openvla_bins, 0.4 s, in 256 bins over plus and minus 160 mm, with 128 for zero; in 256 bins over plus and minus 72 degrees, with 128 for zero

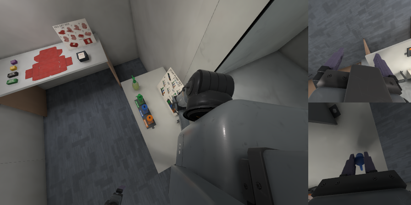R 242 429 919, 0 41 91, 20 89 -40, 28. L -193 548 585, 0 41 91, 18 -90 40, 94. Base. Head -80 66. Camera 1072, 0 -41 -91

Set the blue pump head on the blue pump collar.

90 81 123 128 127 125 55 128 128 128 128 128 128 255 128 128 128 128 128
